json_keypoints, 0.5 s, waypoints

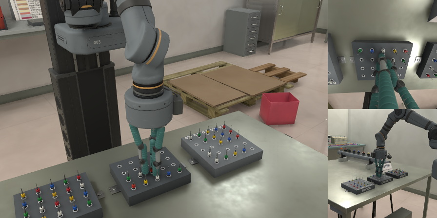R 620 -115 42, 0 0 -100, 61 -79 -1, 15. Camera 1087 -406 484, -73 51 -46, 58 81 -1
{"arm": {"points": [620.4, -115.1, 161.9, 609.1, -100.8, 42.0, 630.6, -128.5, 41.8]}}

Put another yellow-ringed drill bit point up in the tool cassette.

{"arm": {"points": [620.8, -109.4, 200.9, 609.5, -95.2, 81.0, 631.0, -122.8, 80.8]}}
